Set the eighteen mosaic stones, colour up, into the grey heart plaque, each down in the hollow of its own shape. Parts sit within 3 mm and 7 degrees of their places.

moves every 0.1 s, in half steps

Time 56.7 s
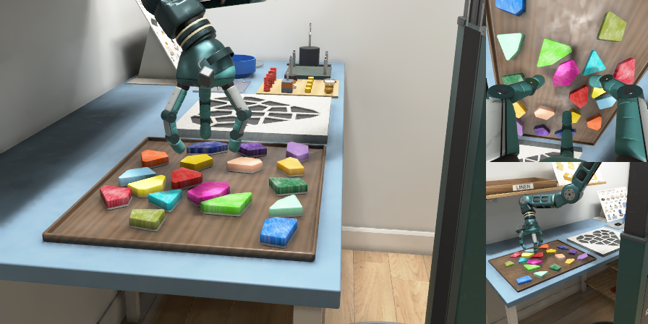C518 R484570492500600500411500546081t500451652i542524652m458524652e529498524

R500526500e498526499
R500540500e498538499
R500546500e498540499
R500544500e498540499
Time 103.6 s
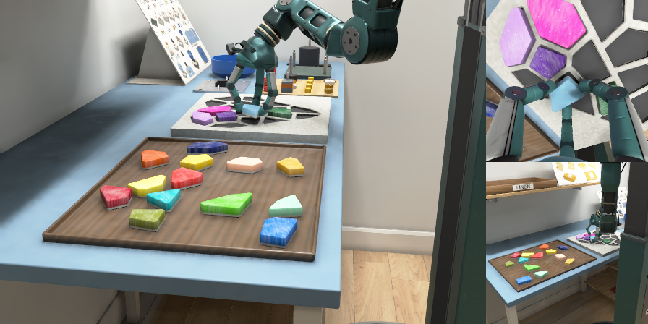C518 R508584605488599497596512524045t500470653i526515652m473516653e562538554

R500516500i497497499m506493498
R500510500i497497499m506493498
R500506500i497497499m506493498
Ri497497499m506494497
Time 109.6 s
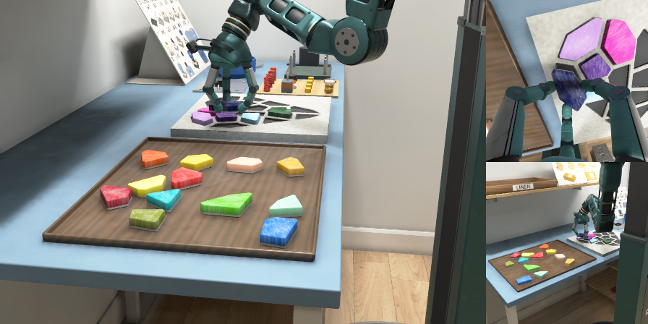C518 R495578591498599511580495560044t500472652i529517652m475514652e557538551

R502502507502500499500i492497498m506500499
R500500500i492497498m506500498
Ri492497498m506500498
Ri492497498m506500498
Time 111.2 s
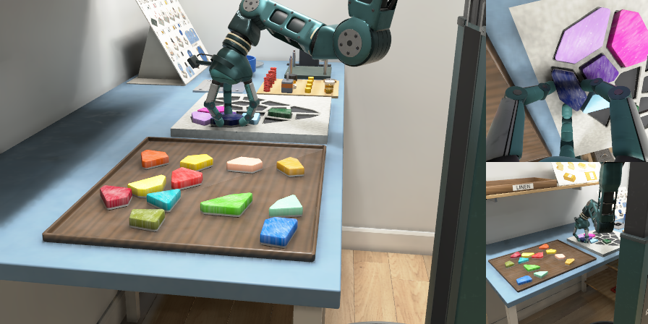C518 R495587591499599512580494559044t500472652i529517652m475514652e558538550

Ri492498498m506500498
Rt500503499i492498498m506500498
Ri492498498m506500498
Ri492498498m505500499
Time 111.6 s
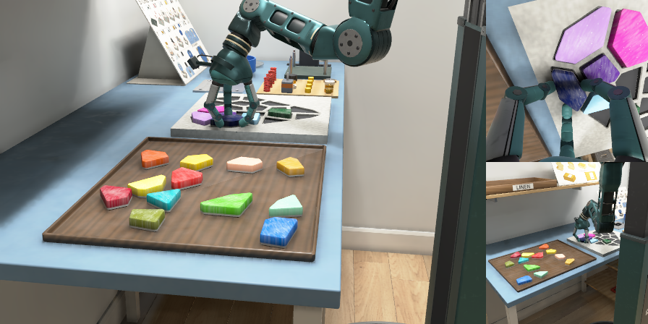C518 R495587591498599512580494559044t500472652i529517652m475514652e558538550

R500500500i494498498m504500499
Rt500501500i498499500m501500500
Rt500499500i501500500m499500500
Rt500498500i501501500m499501500
Rt500497500i501501500m498501500
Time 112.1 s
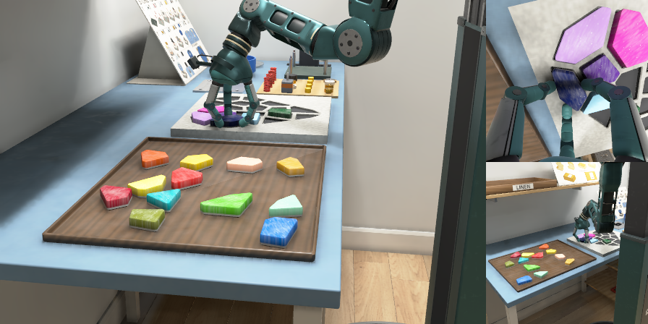C518 R495587591498599512580494559046t500471652i531518653m475515652e558538550

R500498500t500497500i502501500m497502500
R500494500t500492500i505503500m494504500
R497486497t500488500i509505500m489506500
R491478487498500499500t500488500i508505500m490506500
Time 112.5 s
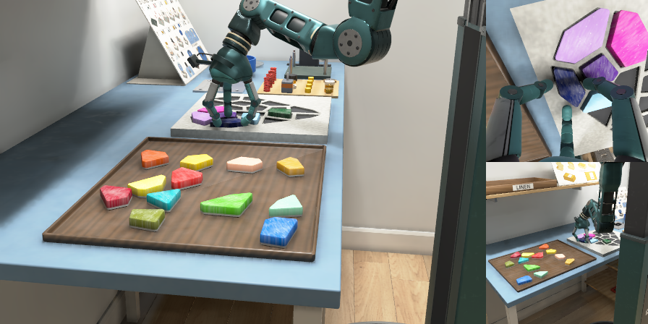C518 R495586591498599512580494559058t500463652i535520653m469518652e558538550

R476468463496502499500i505503500
R457462435496504499500i501501500
R437466404494508500500
R421474382492510500500
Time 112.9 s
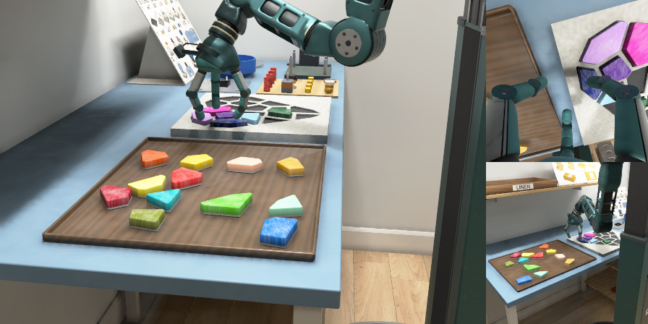C518 R486579577499600509582495557072t500456652i539523653m462522652e555538549

R414488371492512500500
R412500371491514502500
R414514378489516501500
R419522388491518502500
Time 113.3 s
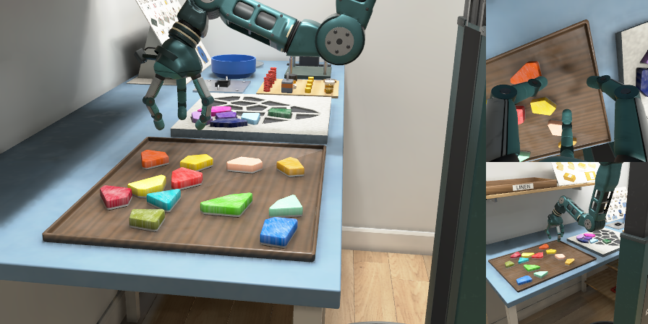C518 R467578550501600503587498548072t500455652i539522653m462522652e545536544

R440522417493514502500
R461518449495510503500
R480510477
R494504494
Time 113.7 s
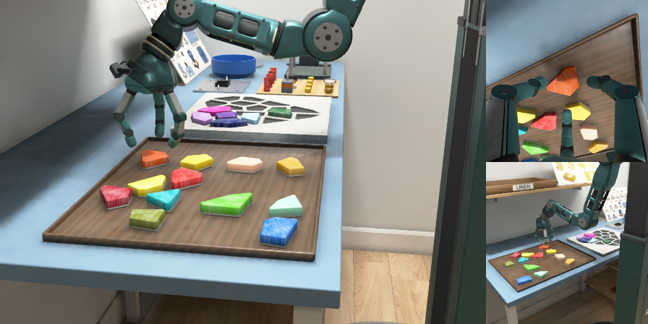C518 R458582537501600500591499541072t500455652i539522653m462522652e539534541

hold
hold
hold
R500514500t500502500i498499500m502499500
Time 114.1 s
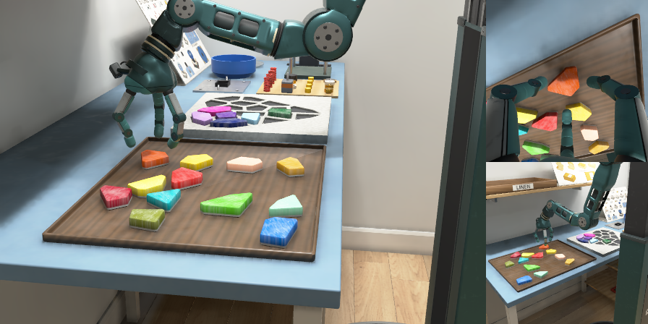C518 R458582537500600500591500541072t500455652i539522653m462522652e539534541

R501528502t500505500i496497500m504498500
R501536502
R501534502t500505500i496497500m504498500
R500524500t500504500i495497500m504498500
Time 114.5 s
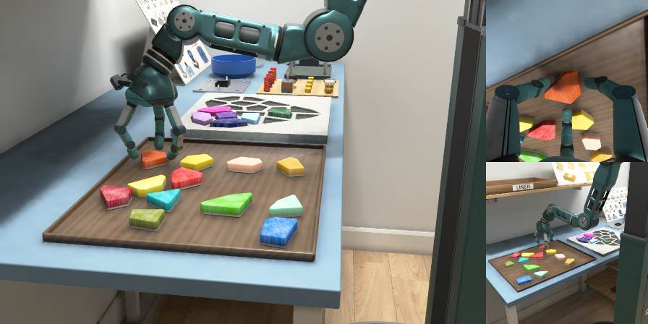C518 R458589537500600500591500541064t500460652i535520653m465520652e540534541

R500516500t500504500m504498500
Rt500504500i495497500m504498500
Rt500504500i495497500m504498500
Rt500504500m504498500
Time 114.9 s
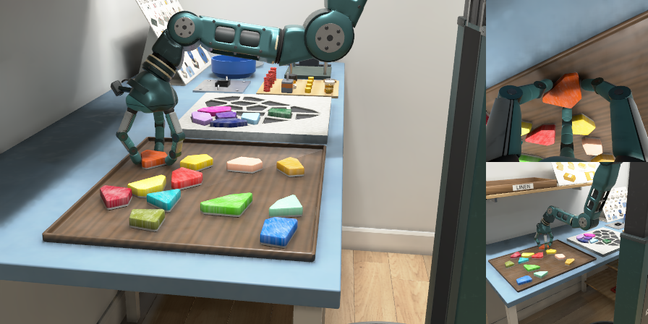C518 R458591537500600500591500541053t500465652i530517653m470518652e540534541

Rt500499500i495497500m504498500
Rt500501500i499500500m501500500
Rt500504499i495497498m504498499
Rt500506498i493496497m506496498
Rt500506499m507496498
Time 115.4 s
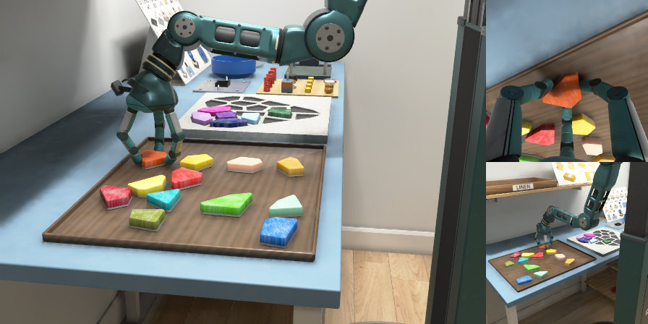C518 R458591537500600500591500541049t500466652i527516652m471517652e540534541

hold
R500498500
R500488500
R500476500
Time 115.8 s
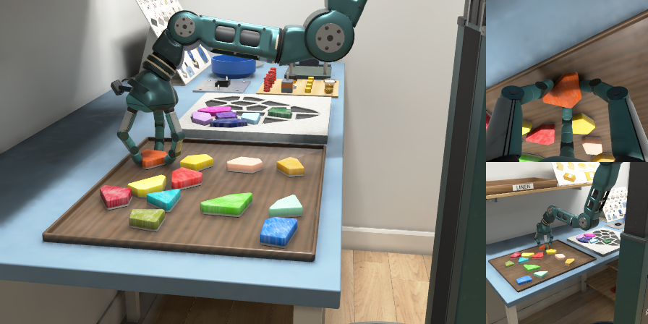C518 R458590537500600500591500541049t500466653i527516652m471517652e540534541

R501464504500502500500
R502458513500504500500
R508458542500514500500
R515462576500524500500
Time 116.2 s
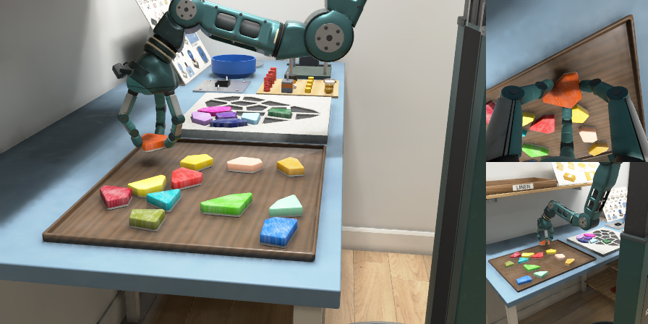C518 R459582541500600500593500537049t500466653i527516652m471517652e540534542

R523472611500536500500
R528480636500544500500
R533488648501548498500
R536492649501548498500
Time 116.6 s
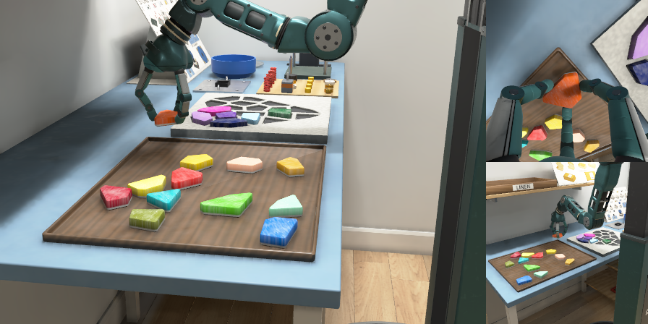C518 R465577569500600499600500507049t500466653i527516652m471517652e543535549

R539494648502548501500
R541496648502548501500
R543498647502546499500
R545498647502546499500
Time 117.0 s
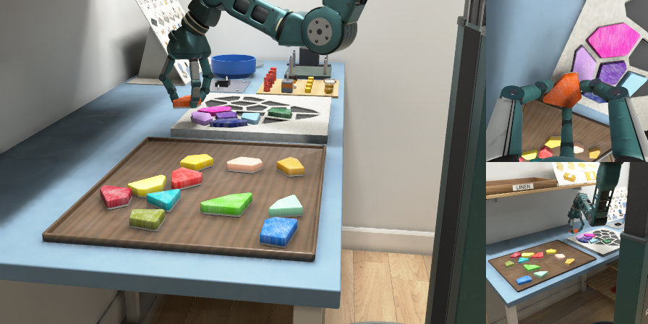C518 R473576600500600499596500472049t500466653i527516652m471517652e543533559

R548500646502544499500
R550502645502542501500i494498498m507497498
R552504645502542501500i494498498m507497498
R553506643502540499500i494498498m507497498
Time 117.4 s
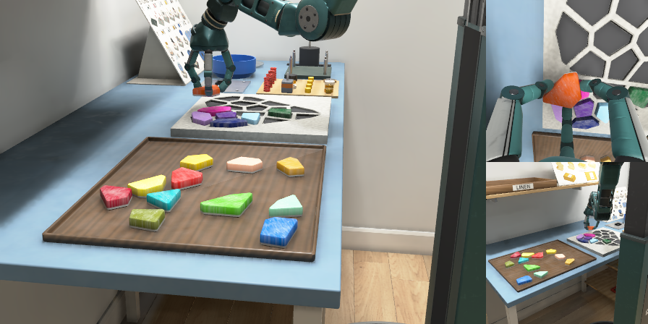C518 R485577632500600499582500443049t500466653i527516652m471517652e542528572

R551506637502536499500i493498498m507497498
R546508625502530501500i493498498m507497498
R535506592502522501500i493498499m507497498
R521504556502514501500i494498499m507497498
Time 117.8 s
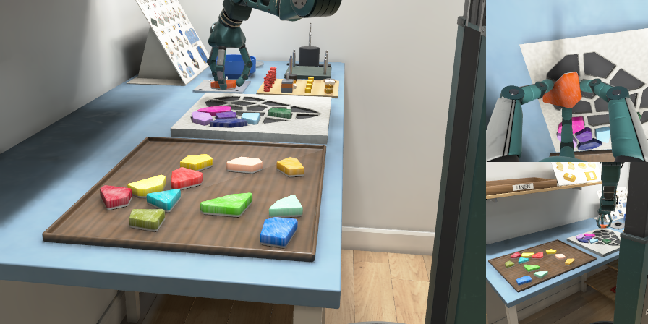C518 R495579658500600499567499426049t500466653i527516652m471517652e541518588

R507500525t500506498i493498498m507497498
R502498507502502499500i493498498m507497498
Ri493498498m507497498
Ri493498498m507497498
